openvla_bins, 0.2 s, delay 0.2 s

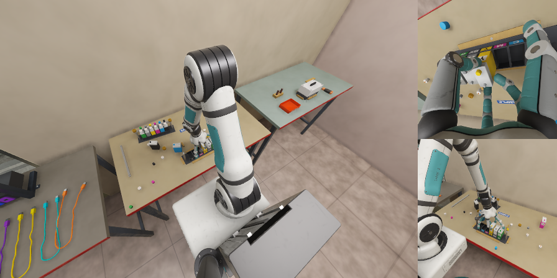R -45 36 920, 18 46 87, -76 -50 42, 42, tips 0 -31 146, 89 -29 145, 12 17 142, -20 29 147, -90 -29 145. Base. Camera 861, 0 -58 -82

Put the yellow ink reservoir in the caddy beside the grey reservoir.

128 129 129 128 128 128 43 128 128 128 128 128 128 128 128 128 128 128 128 128 128 128 128 128 128
